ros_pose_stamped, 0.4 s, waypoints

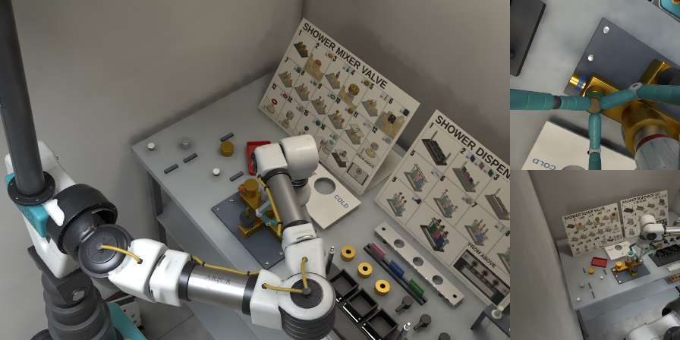R 490 -264 51, -1 0 -100, 6 100 0, 12, tips 0 -12 166, 11 6 167, -11 6 167. Camera -202 -833 1417, 43 44 -79, 75 -66 4
pose: {position: {x: 0.4899, y: -0.2635, z: 0.0510}, orientation: {x: -0.029, y: -1.000, z: -0.001, w: 0.004}}
gripper: {position: 0.0121}
thumb: {thumb_x: 0.0000, thumb_y: -0.0120, thumb_z: 0.1663}
index: {index_x: 0.0111, index_y: 0.0062, index_z: 0.1668}
middle: {middle_x: -0.0110, middle_y: 0.0063, middle_z: 0.1665}

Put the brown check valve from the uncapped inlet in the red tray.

pose: {position: {x: 0.4899, y: -0.2630, z: 0.0674}, orientation: {x: -0.029, y: -1.000, z: -0.001, w: 0.003}}
gripper: {position: 0.0000}
thumb: {thumb_x: 0.0000, thumb_y: -0.0069, thumb_z: 0.1638}
index: {index_x: 0.0030, index_y: 0.0014, index_z: 0.1627}
middle: {middle_x: -0.0032, middle_y: 0.0023, middle_z: 0.1625}
